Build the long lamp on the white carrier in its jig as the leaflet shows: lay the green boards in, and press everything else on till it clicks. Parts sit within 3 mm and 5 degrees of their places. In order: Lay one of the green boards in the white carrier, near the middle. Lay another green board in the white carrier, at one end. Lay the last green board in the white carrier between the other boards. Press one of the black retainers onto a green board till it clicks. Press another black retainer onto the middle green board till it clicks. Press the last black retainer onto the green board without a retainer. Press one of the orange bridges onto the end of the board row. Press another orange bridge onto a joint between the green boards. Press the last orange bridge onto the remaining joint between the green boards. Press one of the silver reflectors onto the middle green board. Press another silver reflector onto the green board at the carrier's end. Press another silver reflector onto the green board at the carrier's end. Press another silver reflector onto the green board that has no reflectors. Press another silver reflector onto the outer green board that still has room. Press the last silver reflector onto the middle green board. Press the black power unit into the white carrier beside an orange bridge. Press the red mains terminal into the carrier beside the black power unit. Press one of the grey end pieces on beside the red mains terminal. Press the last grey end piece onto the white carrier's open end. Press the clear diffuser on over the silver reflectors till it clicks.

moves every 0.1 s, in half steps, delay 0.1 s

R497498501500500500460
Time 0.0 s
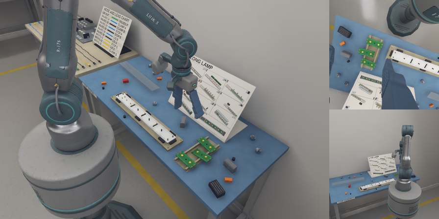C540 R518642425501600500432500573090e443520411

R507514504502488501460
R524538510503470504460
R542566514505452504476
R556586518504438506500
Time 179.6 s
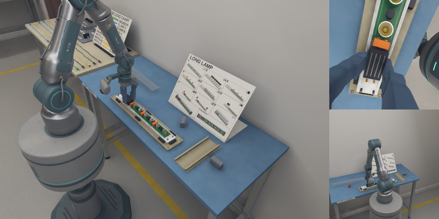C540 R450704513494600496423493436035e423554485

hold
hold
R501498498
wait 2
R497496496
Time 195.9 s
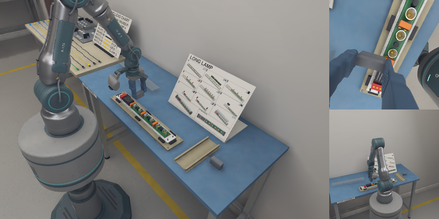C540 R462691511501600499426500432054e418549475

R405504558504502502500
R408512555
R426520546
R448524530501500503500
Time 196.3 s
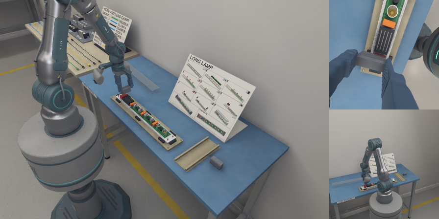C540 R441692524501600500423501436054e410549481

R473516514
hold
hold
R500496500
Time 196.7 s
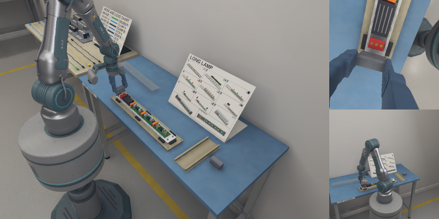C540 R434696528500600500423500436054e409550485

R500500500
R501510498500498500500
R502520496
R499522497
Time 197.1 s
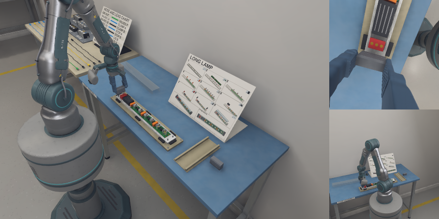C540 R434697529500600500423500436054e410551486

R497520496
R496518498
R497518496
R496516498
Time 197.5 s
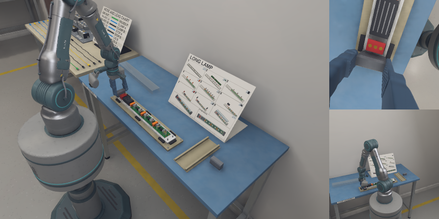C540 R434701528500600500423500436054e412553490

hold
R498504499
R500494500
R500492500
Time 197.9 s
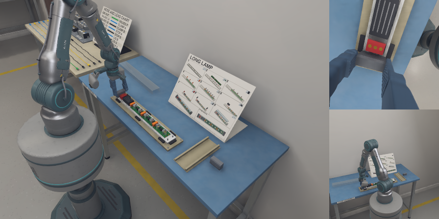C540 R434702528500600501423501436055e412553490

hold
hold
R498496499
R498498499500500500512
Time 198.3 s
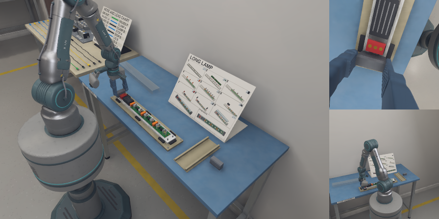C540 R434701528499600500423500436054e412553490

hold
hold
R500498500
hold
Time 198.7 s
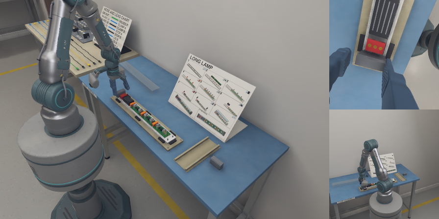C540 R434701528499600500423499436067e412553490

hold
R497498496
R495492496
R495474496
R501458494
R519460478500506500500
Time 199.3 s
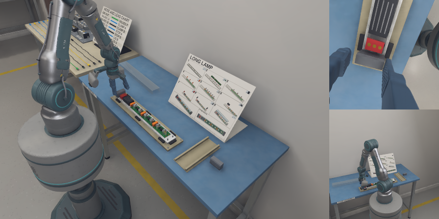C540 R434699528499600500423500436067e411552488

R542474460500514500500
R565484440500522500500
R578488427500528500500
R583492420498532499500
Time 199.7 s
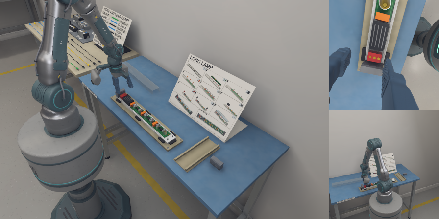C540 R442693521499600501417500444067e411549479

R584494419498532499500
R585496421499532497500
R585496421499532497500
R584498419496532498500
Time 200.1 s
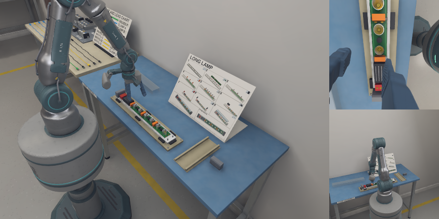C540 R461692503499600501406499465067e419548472

R584500419496532498500
R585500421499532497500
R585498421499532497500
R585500421496532498500
